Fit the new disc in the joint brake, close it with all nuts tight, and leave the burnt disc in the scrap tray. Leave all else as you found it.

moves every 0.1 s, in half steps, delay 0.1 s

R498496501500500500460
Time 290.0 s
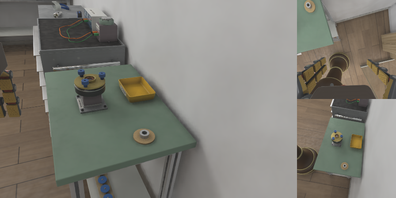C533 R445570310500600500523500403132e370428326

R498496514500508500460
R498498534500522500460
R499498561500540500500
R501496587500556500460
R504496600500566500460
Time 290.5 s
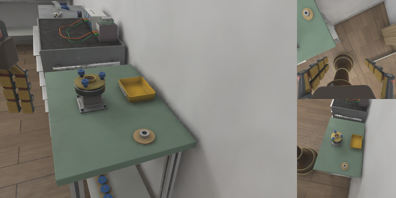C533 R445570320500600500501500400117e370427329

R502498604502568499460
R501498603502568499460
R502496602503570500460
R504496600503570500460
R504498600502570499463
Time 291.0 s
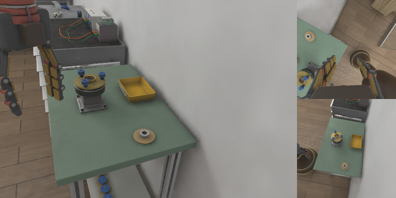C533 R447570348500600499440499420071e370427340

R504500600502568499500
R502500602503568500500
R502502602503570500500
R504504600502570499500
R505508599502570499500
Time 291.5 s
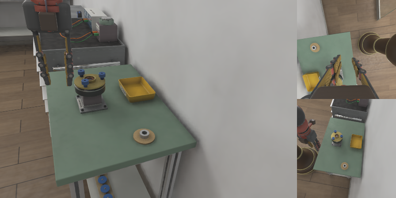C533 R448571376500600499404499474039e373430352

R505512599503570500500
R504516598504570499500
R506520596503570498500
R503526593502568499500
R502532589502568499500
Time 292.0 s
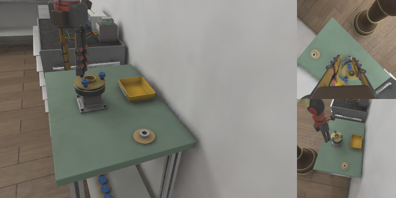C533 R449575401500600499405500532039e378436366

R502530572502556499500
R501524547502540499500
R500512523503522500500
R498502504503508500500
hold
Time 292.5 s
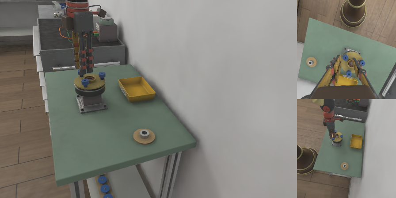C533 R450583419499600499428500570039e382443376

R499496496502500499500
hold
R502508499
R504524499
R506536498
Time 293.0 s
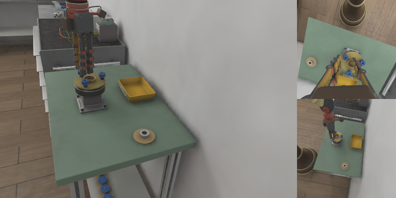C533 R450584418500600500429500570039e383444376

R503540498
R500538497
R500528497
R498514497
R498502497
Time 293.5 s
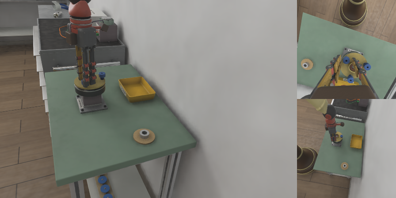C533 R452595419500600500428500570039e387450379

hold
hold
hold
R498498497
R498498497500500500461
hold
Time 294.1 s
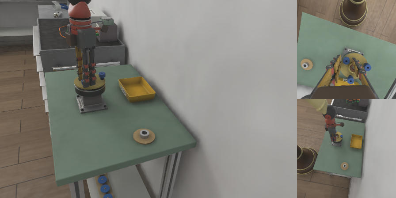C533 R452595419500600500428500570039e388451379

hold
hold
hold
hold
hold
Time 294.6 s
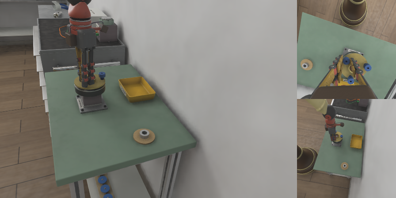C533 R452596418500600500428500570023e388451379

hold
hold
hold
R497496500502490499500
R497496500502450499500
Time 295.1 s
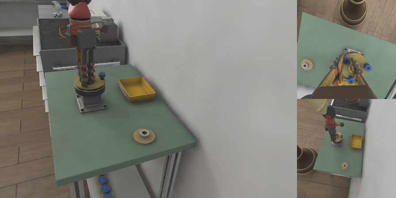C533 R452596418500600500428500570022e388451379

R497496500500410500500
R497496500500392500500
R499496498500388500500
R499496498500388500500
R499496498500390500500
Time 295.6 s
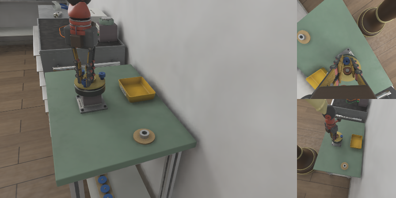C533 R452596418500600500400500501022e387451379

R499496498501390502500
R499496498501390502500
R499496498500390500500
R499496498500388500500
R499496498500388500500
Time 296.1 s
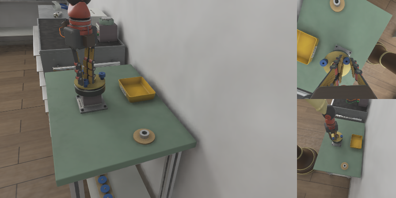C533 R452595418500600500448500415022e387451379

R499496498500390500500
R499496498500390500500
R499496498500390500500
R499496498500390500500
R500496500500390500500
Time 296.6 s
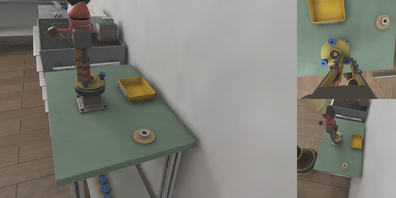C533 R452595418501600500547500412022e387451379

R498496501500390500500
R498496501500390500500
R498496501500390500500
R498496501500390500500
R498496501500390500500
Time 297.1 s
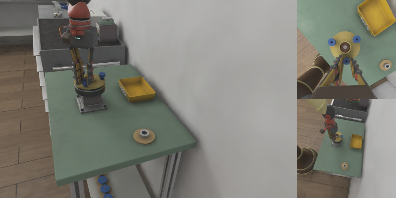C533 R452595418500600500599500485022e387451379

R497496500500390500500
R497496500501388502500
R497496500501388502500
R497496500501390502500
R497496500500390500500
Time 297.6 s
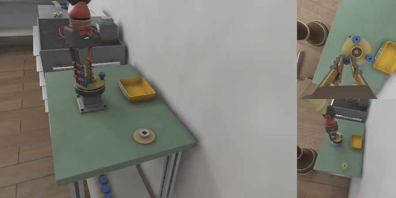C533 R452595418500600500563500577022e387451379

R497496500500390500500
R497496500501400502511
R497496500501440502500
hold
R497496500502498499500
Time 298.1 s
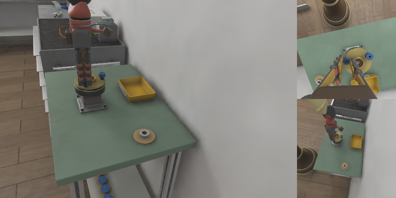C533 R452595418500600500473500596022e387451379

hold
hold
R499496496500510500500
R499496496500550500500
R498496497500592500500
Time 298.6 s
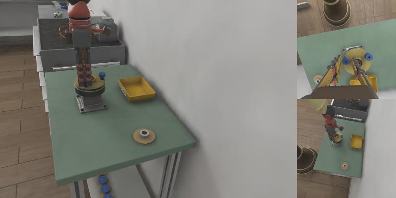C533 R452595419500600500473500596033e387451379

R498496497500608500500
R499496498500610500500
R499496498500612500500
R498498497500612500500
R498498497500610500500
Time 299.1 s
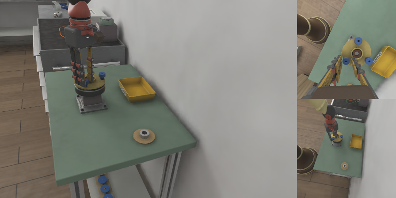C533 R452595419500600500563500578033e387451379

R498496497500610500500
R498496497500610500500
R498496497500610500500
R498496497500610500500
R499496498500612500500
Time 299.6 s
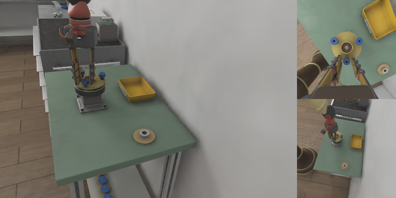C533 R452595419500600500600500496033e387451379

R499496498500612500500
R498496497500610500500
R498496497500610500500
R498496497500610500500
R498496497500610500500
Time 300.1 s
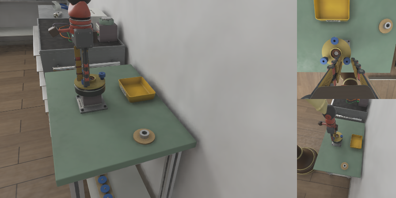C533 R452595419500600500538500407033e387451379

R499496498500610500500
R499496498500612500500
R498496497500612500500
R498496497502610499500
R498496497502610499500
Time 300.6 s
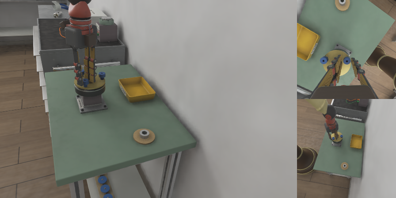C533 R452595419500600500447500415033e387451379

R498496497500610500500
R499498498500600500500
R499498498500560500500
R498496497500520500500
hold
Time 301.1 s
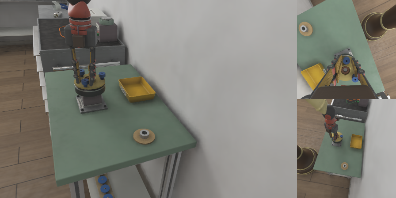C533 R452595419500600500400500496033e387451379

R498496497500500500467
hold
hold
hold
hold
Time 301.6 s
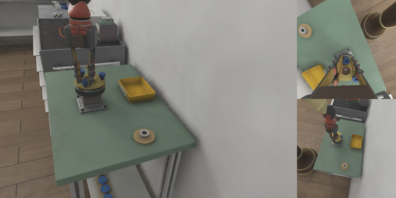C533 R452595419500600500400500498025e387451379

hold
hold
hold
hold
hold
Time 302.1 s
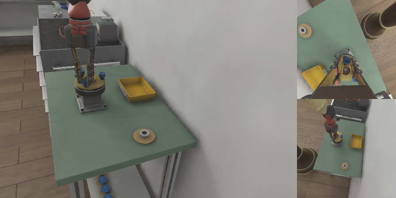C533 R452595419500600500400500498023e387451379

hold
hold
R498494497
R496492495
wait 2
R496492495500454500500
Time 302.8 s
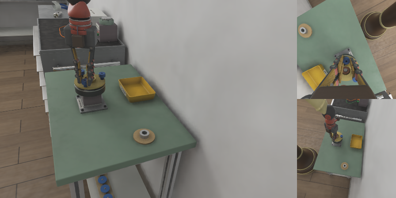C533 R452595419500600500400500498022e387450379

R496492495500406500500
R498492497500390500500
R498492497500388500500
R498492497500388500500
R498492497500388500500
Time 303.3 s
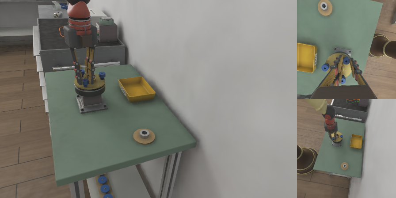C533 R451595418500600500429500430022e387450378

R498492497500390500500
R499492498500390500500
R499492498500390500500
R499492498500388500500
R497492500500388500500
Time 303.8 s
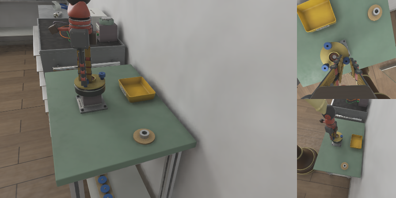C533 R452595418500600500514500401022e387450378

R497492500500390500500
R497492500500390500500
R497492500500388500500
R496492498500388500500
R496492498500390500500
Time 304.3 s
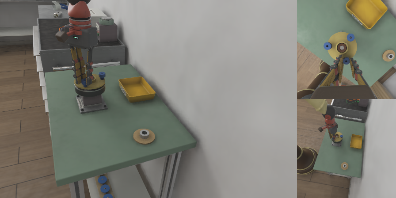C533 R452595418500600500596500472022e387450379

R494492499501390502500
R494492499501390502500
R494492499500388500500
R493492498500388500500
R493492498501390502500
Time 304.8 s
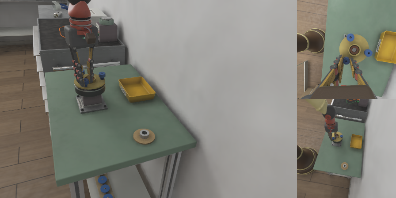C533 R452595418500600499573500568022e387450379

R495492496501390502500
R495492496501388502500
R495492496501396502511
R495492496500436500500
R495492496500478500500
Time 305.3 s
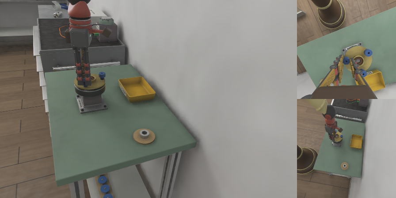C533 R452595419500600500480500598022e387450379

hold
hold
hold
R500500497500508500500
R499498496500546500500
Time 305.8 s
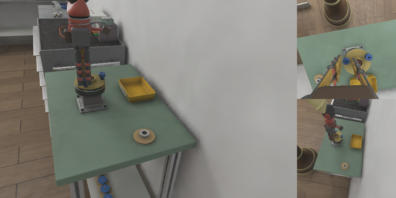C533 R451594418500600500470500595033e387450379

R498496497500588500500
R498496497500606500500
R498496497500610500500
R498496497500612500500
R499496498500610500500
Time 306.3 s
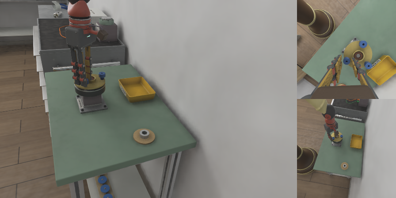C533 R452595418500600500543500590033e387450378

R499496498500610500500
R498496497500610500500
R498496497500610500500
R498496497500612500500
R498496497500612500500
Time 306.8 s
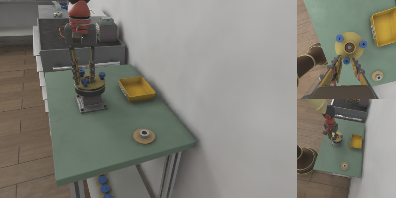C533 R452594418500600500600500509033e387450378

R498496497500610500500
R498498497500610500500
R499498498500610500500
R499496498500610500500
R499494498500610500500
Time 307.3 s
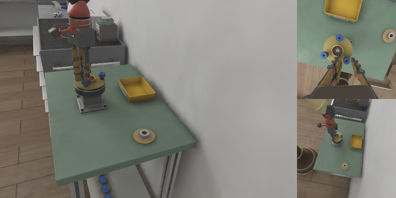C533 R451595418500600500558500418033e387450378

R498496497500612500500
R498496497500612500500
R498496497500610500500
R498496497500610500500
R498496497500610500500
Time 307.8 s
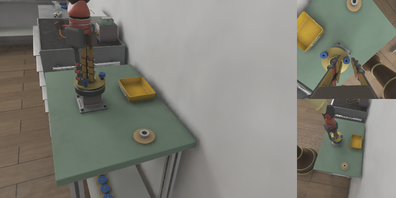C533 R451594418500600500459500409033e387450378

R498496497500610500500
R499496498500610500500
R499496498500604500500
R498498497500566500500
hold
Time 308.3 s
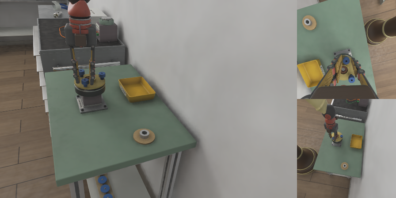C533 R452594418500600500401500487033e387450378

R498496497
R499496498502500499467
hold
R498496497
hold
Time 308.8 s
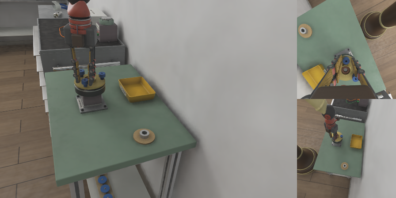C533 R451595418500600500400500498033e387450378

hold
hold
hold
hold
hold
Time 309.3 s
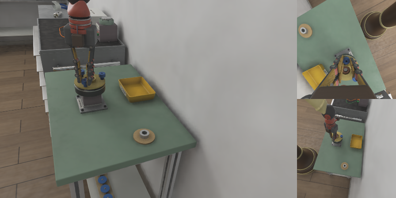C533 R452595418500600500400500498022e387450378

hold
R498496497500454500500
R498496497499408498500
R498496497499390498500
R498496497500390500500
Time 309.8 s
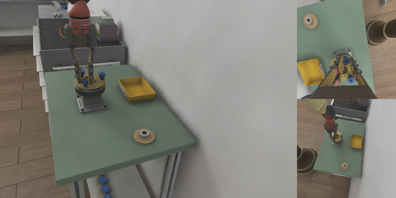C533 R452595418500600500403500475022e387450378

R498496497500390500500
R498496497500388500500
R498496497500388500500
R498496497500390500500
R499496498500390500500
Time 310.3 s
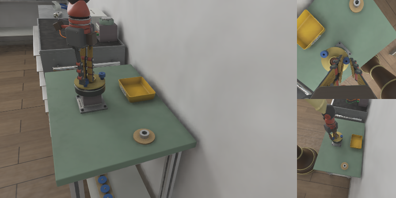C533 R452594418500600500483500401022e387450378

R496496498500388500500
R496496498500388500500
R496496498500390500500
R496496498500390500500
R496496498500390500500
